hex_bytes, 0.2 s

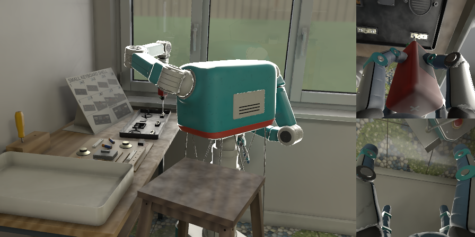R 345 738 1742, -1 100 -3, -70 2 71, 126, tips 0 -73 123, 72 0 123, 0 72 123, -72 0 123. L -75 374 1873, 1 100 3, -71 -2 71, 34, tips 0 23 122, 25 0 122, 0 -25 122, -23 0 121. Base. Camera 1291, 1 29 96, 100 -3 0

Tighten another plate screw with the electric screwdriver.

8008008008008008000008008008008008008008008008008008008008058007E07FF7FF7ADD82800800800800800800800800800800800800800800800
